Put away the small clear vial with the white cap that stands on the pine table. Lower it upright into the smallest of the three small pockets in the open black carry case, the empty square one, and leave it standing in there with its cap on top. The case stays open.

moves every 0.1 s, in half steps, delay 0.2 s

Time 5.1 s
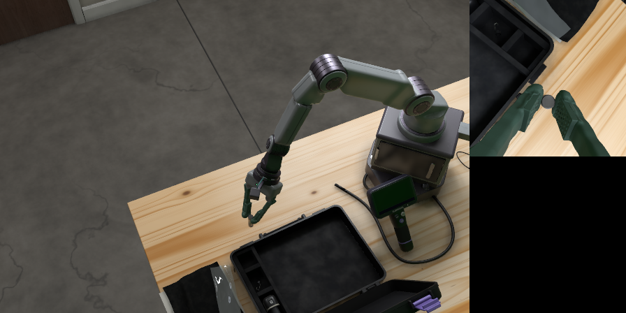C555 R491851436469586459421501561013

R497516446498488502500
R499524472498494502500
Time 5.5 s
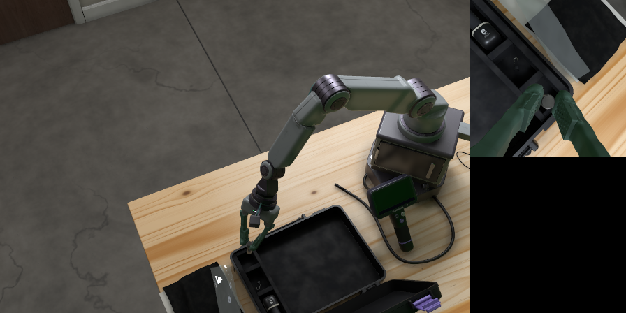C555 R490853421472585456415500553013

hold
hold
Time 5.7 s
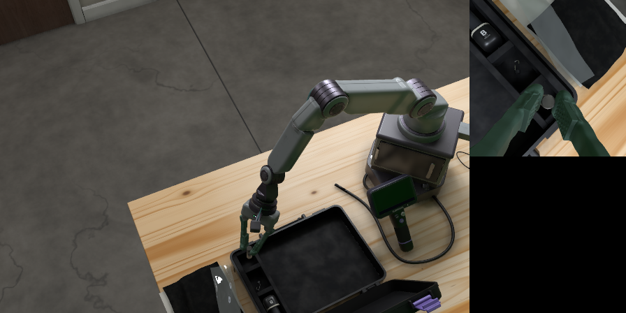C555 R490854420472585455415500552013

R496520500
R492542500
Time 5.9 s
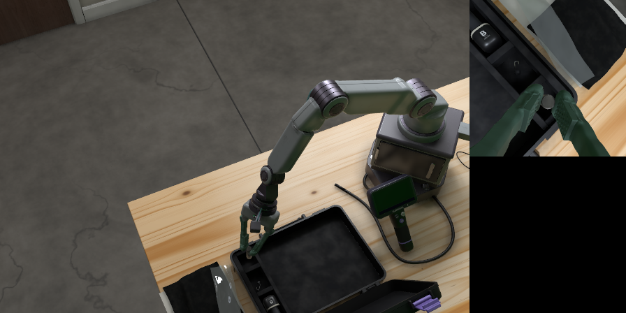C555 R490854420472585455415500552013

R494548502
R498542502
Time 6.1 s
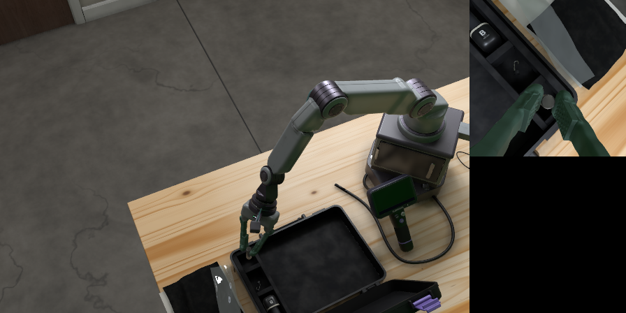C555 R489856420472585455415500552013

R500530500
R500518500
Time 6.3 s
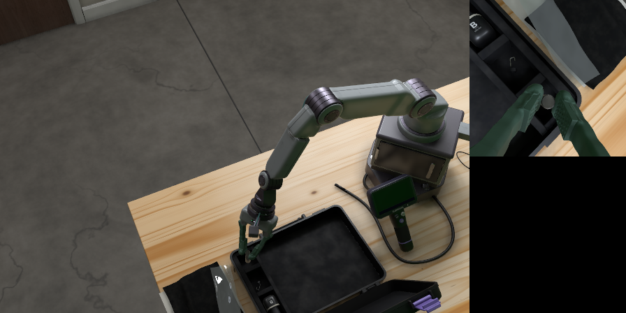C555 R489863420472585455415500552013

R500508500
hold
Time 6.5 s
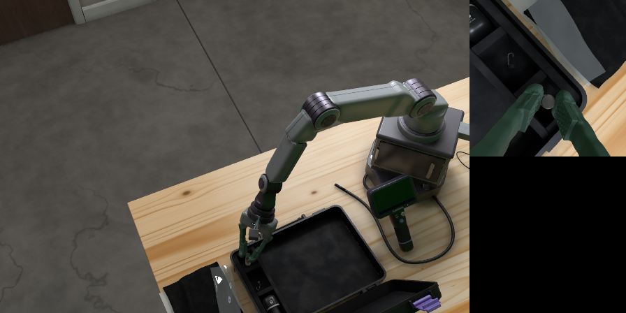C555 R489866420472585455415500553013

R500502500
hold
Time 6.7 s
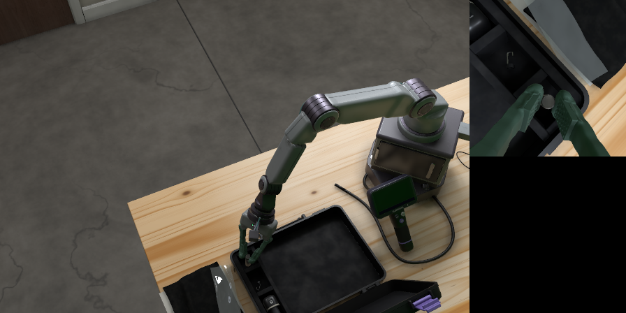C555 R488866420472585455415500552013

R500502500500500500515
hold
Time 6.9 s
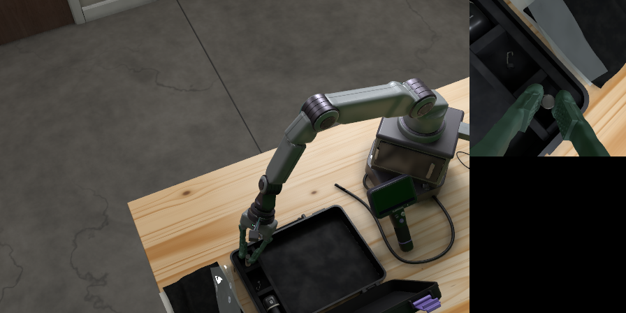C555 R488866420472585455415500552013

hold
hold
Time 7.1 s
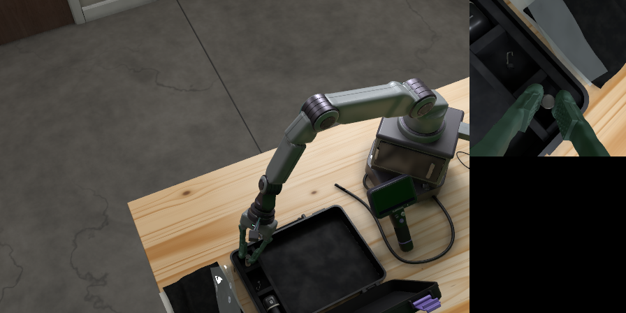C555 R488866421472585455415500552023

R500496500
R500484500
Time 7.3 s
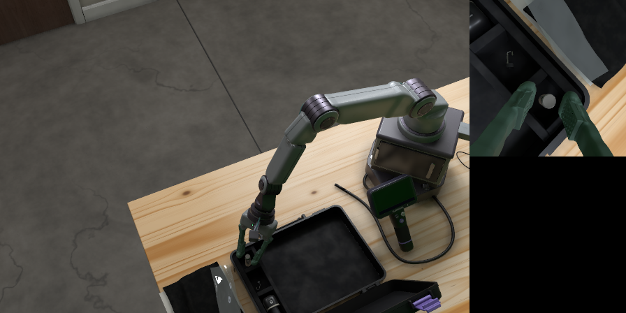C555 R488866420472585455415500552028

R500468500500500500511
R500446500
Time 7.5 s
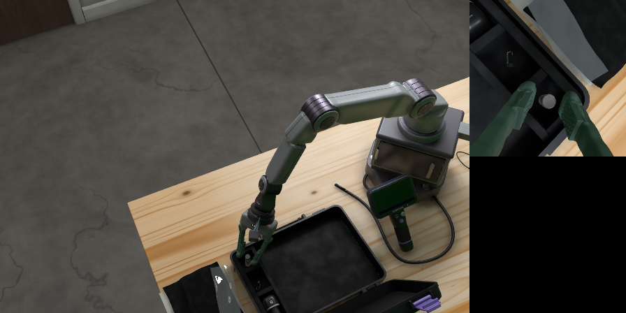C555 R488866420472585455415500552028

R500428500500500500521
R500422500
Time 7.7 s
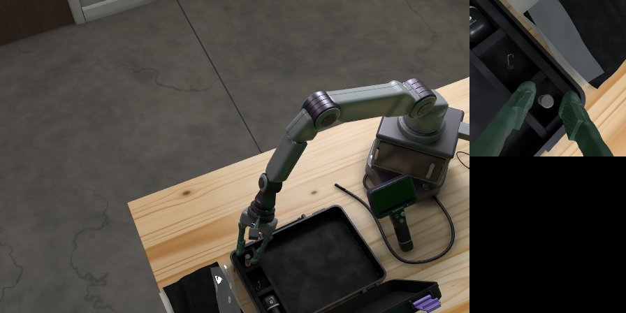C555 R488863420472585455415500552032

R500428500500500500512
R500444500
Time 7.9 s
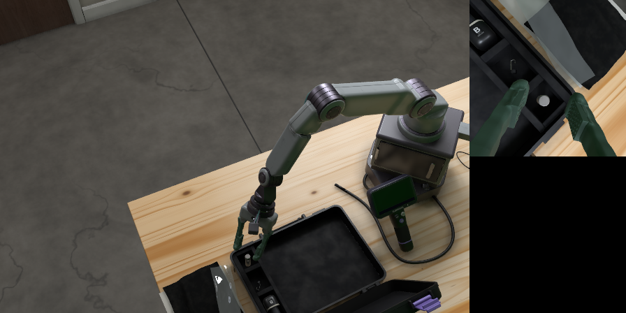C555 R488855420472585455415500552049

R500460500
R500480498
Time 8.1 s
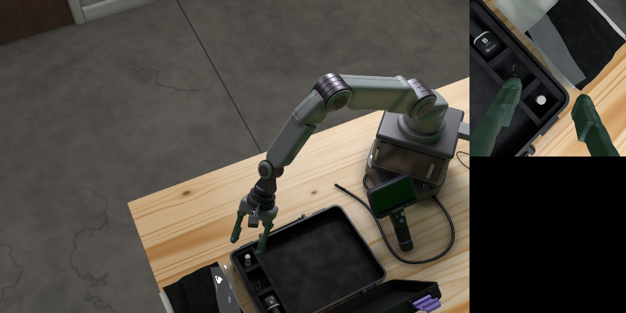C555 R488845421472585455415499552061

R500494498
hold
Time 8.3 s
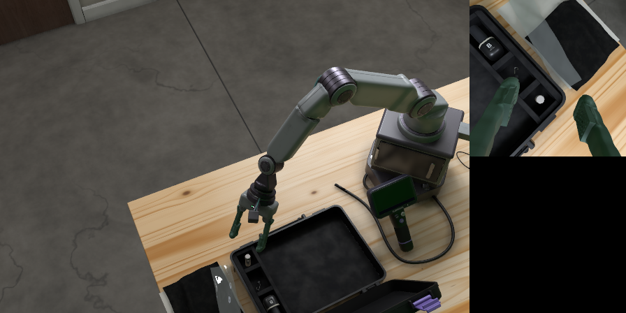C555 R488841421472585455415499552061

hold
hold
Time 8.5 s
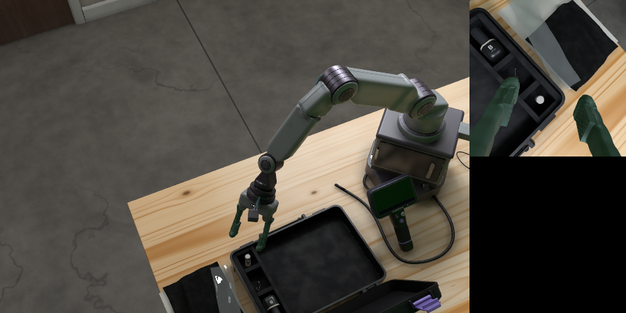C555 R489841420472585455415500552061

hold
hold
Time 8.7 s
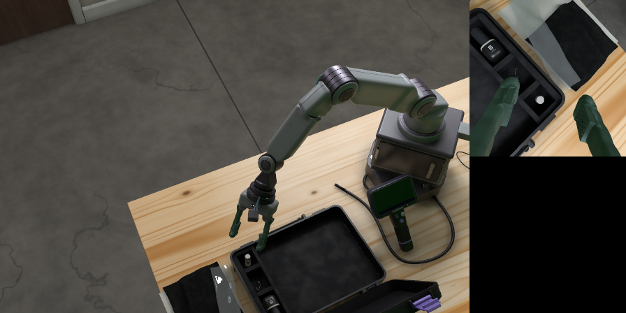C555 R489841420472585455415500552061

hold
hold
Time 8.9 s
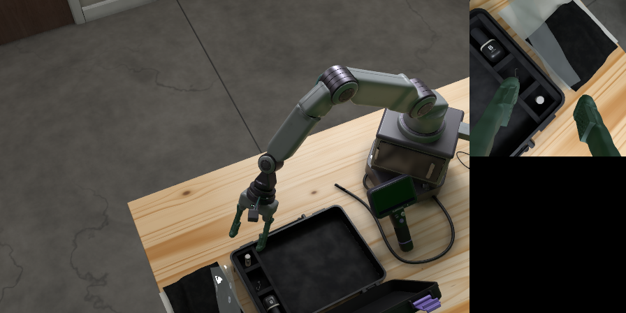C555 R489841420472585455415500552061

hold
hold
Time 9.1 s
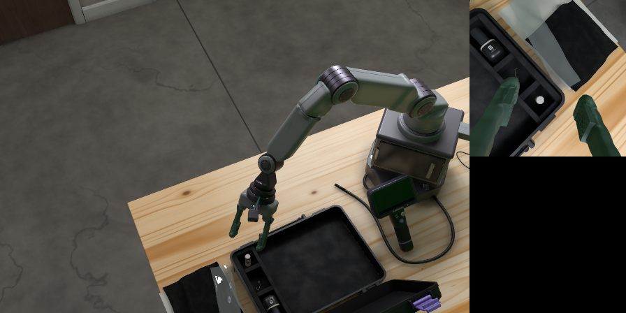C555 R488841420472585455415500552061

hold
hold
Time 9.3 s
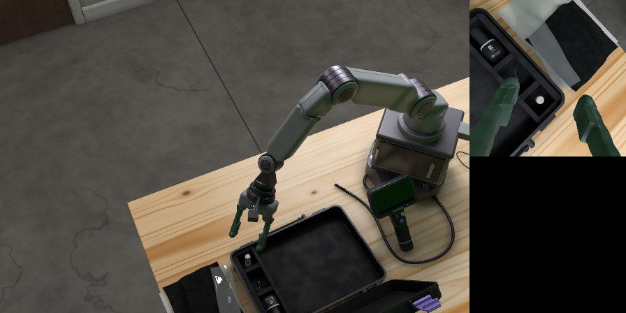C555 R488841420472585455415500552061

done
